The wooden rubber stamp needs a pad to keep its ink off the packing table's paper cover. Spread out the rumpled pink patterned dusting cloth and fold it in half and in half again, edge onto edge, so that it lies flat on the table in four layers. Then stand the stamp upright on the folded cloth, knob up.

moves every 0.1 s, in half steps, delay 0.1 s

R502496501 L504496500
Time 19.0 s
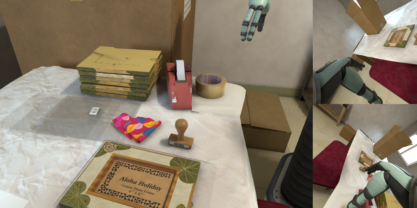C532 R562546413500600500440500420081t513490603i518589604m503590605e571499506 L597533343500600500560500580080t513510603i518411604m503411605e673525340

R490496497500506500500t500506501i500494501m500494500
R472498492500518500500t500511501i500489501m500488500 L502498501
R455498487500526500500t500511501i500487501m500488500 L502498501
R442496485499532502500t500512500i500489500m500488500
R438496485499536502500t500511500i500489500m500488500
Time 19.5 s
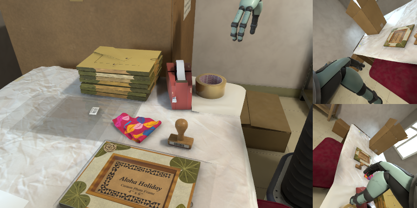C532 R553546410500600500427500432061t513502605i518575606m503576605e567501501 L597533343500600500560500580080t513510603i518411604m503411605e673525340

R438496485500536500500t500512500i500490500m500488500
R438496485502536501500t500512500i500489500m500488500
R438496485501536503500t500511500i500489500m500488500
R437498482499534502500t500509500i500494500m500495500
R439498483499534502500t500503500i500495500m500496500
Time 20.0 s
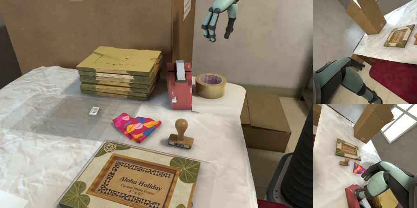C532 R534546406501600500408501460028t513519605i518559606m503559605e561504490 L597533343500600500560500580080t513510603i518411604m503411605e673525340

R438496485499536502500i500498500m500499500
R438496485499536502500t500503499i500495499m500497499
R438496485501534503500t500502500i500499500m500499500
R439496483502534501500
R439496483500536500500
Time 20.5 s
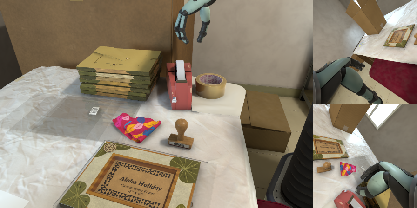C532 R518546402500600500401500489022t513521604i518556605m503557605e557508479 L597533343500600500560500580080t513510603i518411604m503411605e673525340

R438498485499536502500
R438498485501536503500
R438496485501534503500
R438496485499534502500
R436496484499536502500
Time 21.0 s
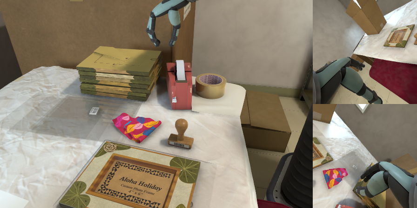C532 R500547397501600500403501523023t513521605i518556606m503557605e554511462 L597533343500600500560500580080t513510603i518411604m503411605e673525340

R436496484501536503500
R439498483501536503500
R447498485499532502500
R457496488498526504500
R473496495500516504500
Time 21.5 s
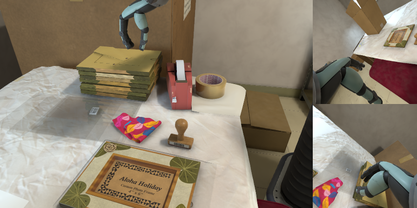C532 R482547392501600500416501555023t513522605i518556606m503557605e554504434 L597533343500600500560500580080t513510603i518411604m503411605e673525340

R491496500
hold
hold
hold
hold
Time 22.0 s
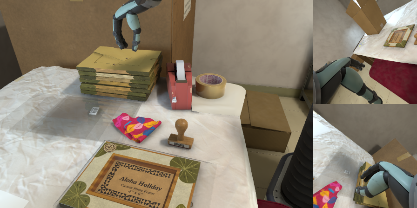C532 R480547392500600500418500557023t513521605i518556606m503557605e554503432 L597533343500600500560500580080t513510603i518411604m503411605e673525340

hold
R509492500
hold
R507494504
hold
hold
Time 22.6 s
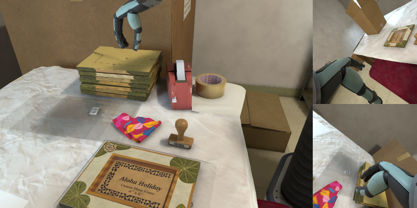C532 R481546392499600500418500557023t513521605i518556606m503557605e554503433 L597533343500600500560500580080t513510603i518411604m503411605e673525340

hold
R504500500 L503502499
R504512500e503520490 L503512499e502494476
R504524500501500498500e501544489 L504524500e498498461
R503538499e499562490 L503536499e497512460
R500546500e499568493 L501546498e495520463
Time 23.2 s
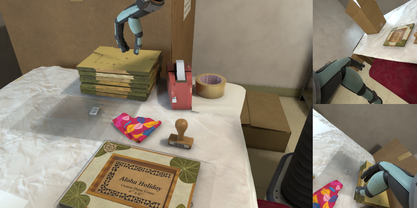C532 R481551392500600500418500557023t513521605i518556606m503557605e554512431 L597538343500600500560500580080t513510603i518411604m503411605e673526334

R502550501e501570494 L502550501503500499500e497522467
R504544502e500564496 L504544502e496522470
R505536503e498560495 L504536500e494528477
R506534501e498560492 L504536502e492534482
R504536500e498560492 L504538502e492536482
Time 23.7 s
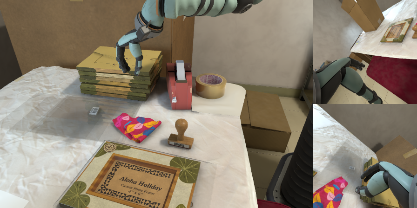C532 R481564392501600500418500557023t513521605i518556606m503557605e554527431 L597550342501600501560499580080t513510603i518411604m503411605e673532327

R504538500e499560490 L502538501e491532479
R504534500e499558490 L503534499e490526476
R503532499e497558489 L503532499e488522475
R504532502e499562486 L504534502e487522474
R504534502e501564485 L504534502e488518473
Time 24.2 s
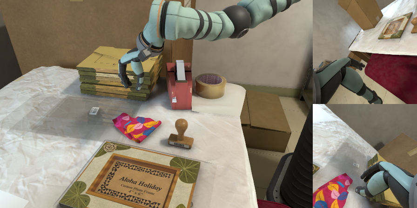C532 R481575392501600500418500557023t513521605i518556606m503557605e554544430 L597561342501600501560499580080t513510603i518411604m503411605e670540321

R504534500e501564482 L504534502e486514472
R504532500e504566477 L504534500e485508469
R504530502e506570472 L504530502e483502468
R504520502e506568464 L504520500e481502472
R504508502e510552462 L504510502499500502500e486504481
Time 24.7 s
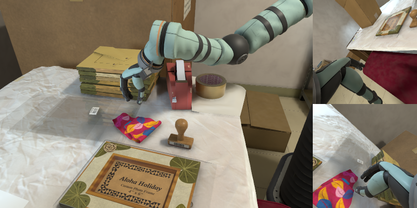C532 R481585392501600500418500557023t513521605i518556606m503557605e555563425 L597571343501600501560499580080t513510603i518411604m503411605e666542313

R504496500e509522471 L503498502e492502493
Re505500487
hold
R503500502
hold
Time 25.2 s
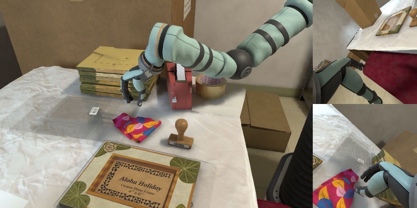C532 R481586392500600500418500557023t513521605i518556606m503557605e557571420 L597572343500600500560500580080t513510603i518411604m503411605e664542310

R501498498499500502500
Re484488525
Re470476550
Re465466554
Re465460551
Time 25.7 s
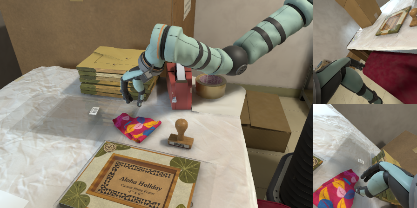C532 R481586392499600500418499557023t513521605i518556606m503557605e552567428 L597573343500600501560500580080t513510603i518411604m503411605e664542310

Re464452549
Re466444545
Re467436539
R503496502e471430532
Re476428523
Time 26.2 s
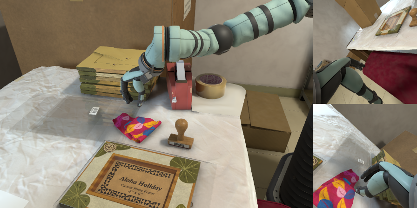C532 R481586392499600500418499557023t513521605i518556606m503557605e545555439 L597573343500600501560500580080t513510603i518411604m503411605e664542310

Re481428514
Re484430505
Re488434498
Re492446493
R503496504
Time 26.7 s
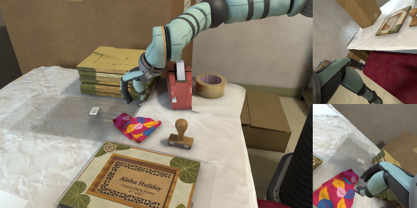C532 R481586392499600500418499557023t513521605i518556606m503557605e540536443 L597573343500600500560500580080t513510603i518411604m503411605e664542310

hold
hold
hold
E492488
E474463
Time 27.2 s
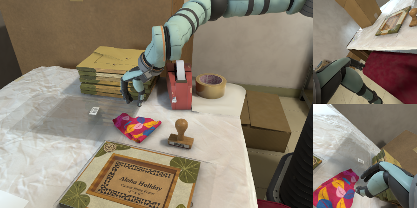C532 R481586392500600500418500557023t513521605i518556606m503557605e539532443 L597573343500600501560500580080t513510603i518411604m503411605e664542310

E455434
E443417
E446421
E463446
hold
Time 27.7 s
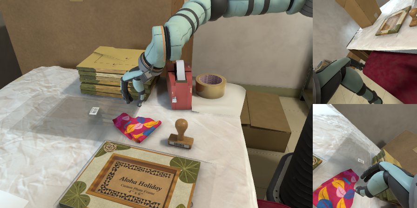C532 R481586392500600500418500557023t513521605i518556606m503557605e539532443 L597573343500600501560500580080t513510603i518411604m503411605e664542310

hold
hold
hold
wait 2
R489510502
R477526501500498500500
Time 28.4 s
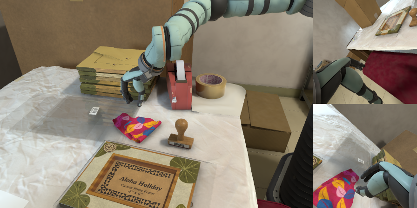C532 R481587392500600500418500557023t513521605i518556606m503557605e539533443 L597573343500600501560500580080t513510603i518411604m503411605e664542310

R473534500
R475536500500498500500
R483532502500498500500
R491526502
R500522502
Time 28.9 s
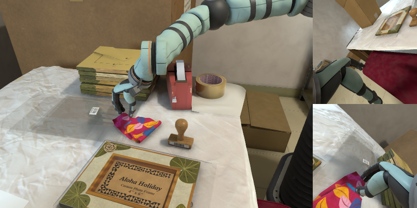C532 R474596392501600500417501556023t513521605i518556606m503557605e540538438 L597573343500600501560500580080t513510603i518411604m503411605e664542310

R504520501
R504510501
hold
hold
hold
hold
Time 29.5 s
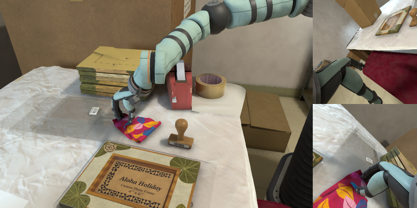C532 R474601392500600500417500556023t513521605i518556606m503557605e540540436 L597573343500600501560500580080t513510603i518411604m503411605e664542310

R502496500
hold
R502494500
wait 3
R504500501
R504502501
hold
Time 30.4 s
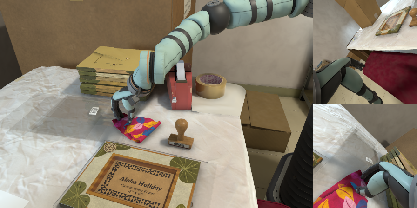C532 R473601392500600500417500556023t513521605i518556606m503557605e541541436 L597573343500600501560500580080t513510603i518411604m503411605e664542310

hold
hold
Rt500505500i500494500m500495500
hold
Rt500506500i500493500m500495500
Rt500506500i500493500m500495500
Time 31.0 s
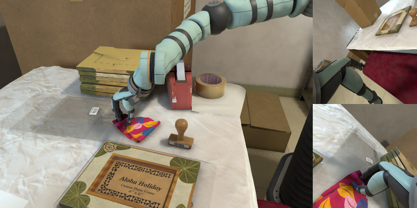C532 R473601392500600500417500556014t513525605i518552606m504553605e541541436 L597573343500600501560500580080t513510603i518411604m503411605e664542310

Rt500506500i500493500m500495500
Rt500506500i500492499m500495500
Rt500507499i500491498m500494499
Rt500507499i500492498m500494500
Rt500507500m500495500
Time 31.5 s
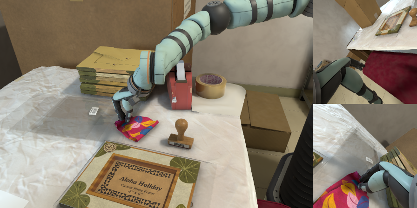C532 R473601392500600500417500556000t512531605i518543606m504545605e541541436 L597573343500600501560500580080t513510603i518411604m503411605e664542310

Rt501502499m500495500
Rt501503499i499497499
Rt501510497i499494498m500498499
Rt502515496i499492497m500497498
Rt502517495i499490496
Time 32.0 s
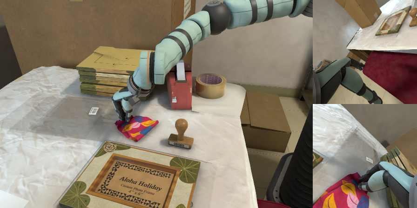C532 R473601392500600500417501556000t512531606i518542605m503541606e541541436 L597573343500600501560500580080t513510603i518411604m503411605e664542310

hold
Rt502517495m501496498
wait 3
Ri496491496
hold
hold
R503490503
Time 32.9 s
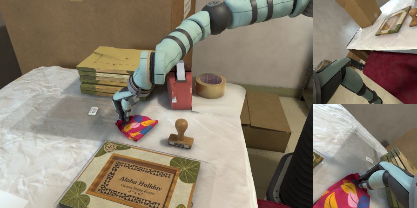C532 R473601392500600500417500556000t512534606i519542605m504542606e541541436 L597573343500600501560500580080t513510603i518411604m503411605e664542310

R506470501
R506446499
R509424498
R513414499
R513412497e495460503
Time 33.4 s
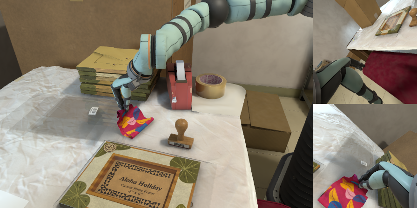C532 R475586392500600500417500555000t511534606i519542605m504542606e539534440 L597573343500600501560500580080t513510603i518411604m503411605e664542310

R515414495
R522416495500498500500
R534422494502494500500
R547428492500488500500
R556434490500482498500
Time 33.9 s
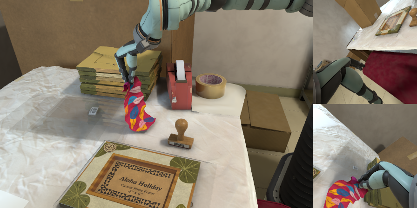C532 R480567390500600500415500553000t511534606i519542605m504542606e539525443 L597573343500600501560500580080t513510603i518411604m503411605e664542310

R562440488500480498500
R558452489500482498500
R545464490500488498500
R528478492500492498500
R513490499
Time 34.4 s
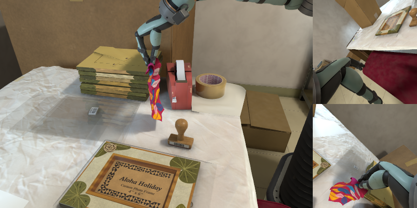C532 R494554387500600501408500539000t511534606i519542605m504542606e540517449 L597573343500600501560500580080t513510603i518411604m503411605e664542310

R506496501
R504496501
hold
hold
hold
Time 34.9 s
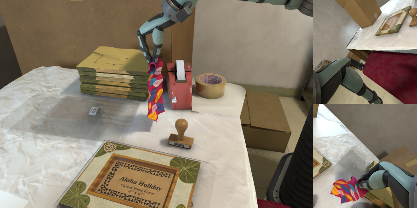C532 R494554387501600501408500538000t511534606i519542605m504542606e540517450 L597573343500600501560500580080t513510603i518411604m503411605e664542310

hold
hold
hold
hold
hold
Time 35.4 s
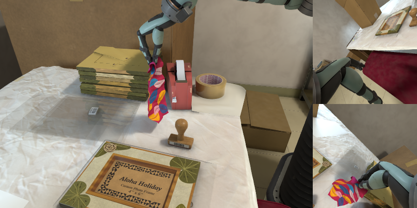C532 R494554387501600501408500538000t511534606i519542605m504542606e540517450 L597573343500600501560500580080t513510603i518411604m503411605e664542310

hold
hold
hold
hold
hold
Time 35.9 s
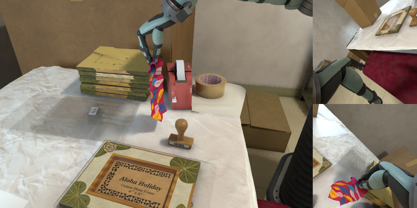C532 R494554387501600501408500538000t511534606i519542605m504542606e540517450 L597573343500600501560500580080t513510603i518411604m503411605e664542310

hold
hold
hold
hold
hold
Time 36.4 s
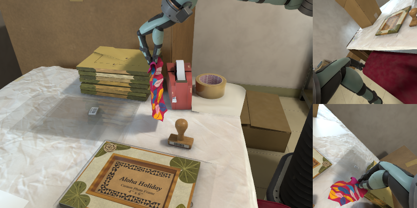C532 R494554387501600501408500538000t511534606i519542605m504542606e540517450 L597573343500600501560500580080t513510603i518411604m503411605e664542310

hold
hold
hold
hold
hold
R507516504500500502500
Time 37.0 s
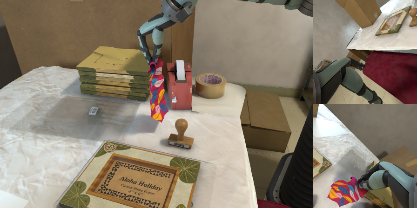C532 R494554387501600501408500538000t511534606i519542605m504542606e540517450 L597573343500600501560500580080t513510603i518411604m503411605e664542310

R509538506501498504500
R501556513502498509500
R490566518504498511500
R472566522507498514500
R460558523508498518500
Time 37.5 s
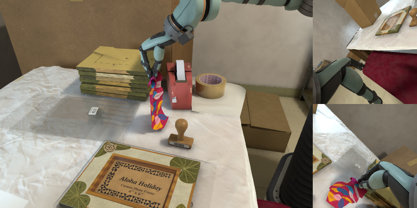C532 R494566390495600502407494537000t511534606i519541605m504542606e540521453 L597573343500600501560500580080t513510603i518411604m503411605e664542310

R451554524508500520500
R449550525508500520500
R451546524508500520500
R454542522506500520500
R454542522506500520500
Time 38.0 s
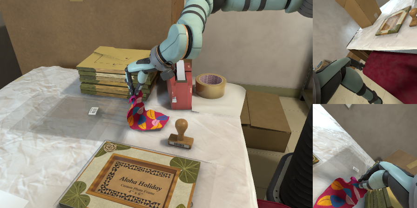C532 R480582396478597510410476536000t511534606i519541605m504542606e540529452 L597573343500600501560500580080t513510603i518411604m503411605e664542310

R454538520508500520500
R461530516506500518500
R473520512505498514500
R486508509
hold
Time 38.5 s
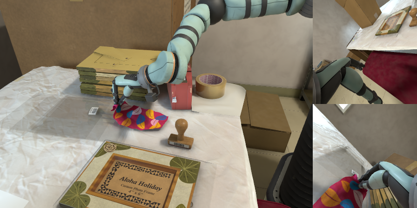C532 R468593401464592515414461533000t511534606i519541605m504542606e540537449 L597573343500600501560500580080t513510603i518411604m503411605e664542310

R502496500500500502500
hold
hold
hold
R511498498
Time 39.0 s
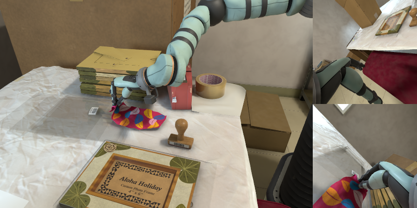C532 R467593402463591515415459533000t511534606i519541605m504542606e540538449 L597573343500600501560500580080t513510603i518411604m503411605e664542310

R515500495
R517504496498502500500
R517510496497502495500
R513512497496500489500
R507512497495500485500
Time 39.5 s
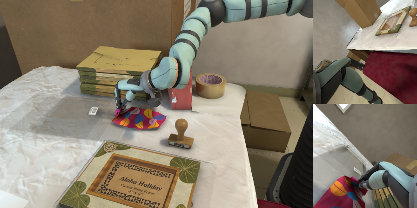C532 R470596400465593514414462534000t511534606i519541605m504542606e540538449 L597573343500600501560500580080t513510603i518411604m503411605e664542310

R498512501492500480500
R491510504489500477500
R484504509487500474500e499492487
R476500513488500473500
R474496513489500475500
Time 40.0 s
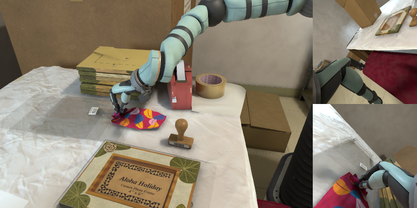C532 R468599401486599506408484537000t511534606i519541605m504542606e540538448 L597573343500600500560500580080t513510603i518411604m503411605e664542310

R479498510490498479500
R486496507495500487500
R495496505497500493500
R500496502
hold
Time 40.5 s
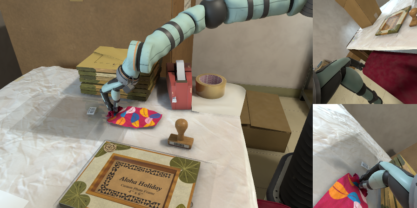C532 R463600403500600500407500537000t511534606i519542605m504542606e540538444 L597573343500600501560500580080t513510603i518411604m503411605e665542310

hold
R501498502497500493500
R501500502495500487500t502506497i499498499m500502499
R501498502493500484500t501490499i500514501m499514500
R502498500495500487500t501478499i500522501m500523500
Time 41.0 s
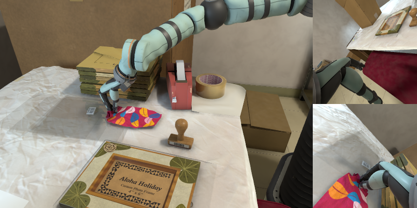C532 R463601403507600498407507537000t511534605i519542606m504544606e540538442 L597573343500600501560500580080t513510603i518411604m503411605e665542310

Rt502476499i500524499
Rt501484499i498522498m500517499
Ri498517497m500511499
Rt500498500i498512498m500509499
R506498501
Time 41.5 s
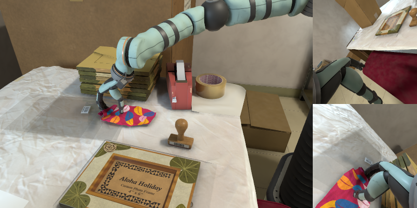C532 R463601403511599496408512537048t513511604i517573603m503569604e540539440 L597573343500600501560500580080t513510603i518411604m503411605e665542310

R508496500i499503500
R508496500i500499501m500502501
R508494500i501497501m500500501
R511484498501500504500i501495501m500499501
R513476497504500511500i501495501m500498501
